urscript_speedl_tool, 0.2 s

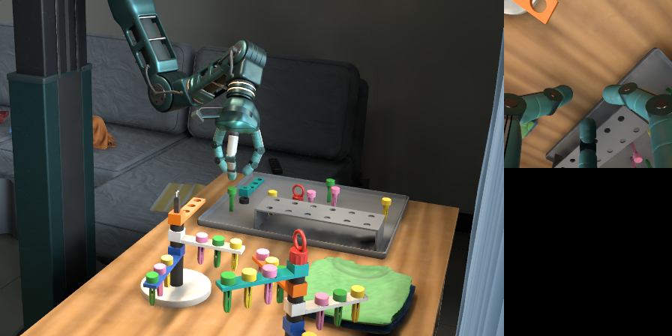R -14 507 1489, -3 100 1, 16 -1 99, 37, tips 0 -27 152, 23 13 152, -23 13 153. Base. Camera 702, 1 32 95, 100 -5 0

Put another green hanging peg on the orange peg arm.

speedl(in_tool([-0.009, 0.219, 0.074, 0.02, -0.01, -0.11]), a=5)
rq_move(192)
set_thumb([0.000, 0.000, 0.000])
set_index([0.000, 0.000, 0.000])
set_middle([0.000, 0.000, 0.000])
set_base([0.000, 0.000, 0.00])
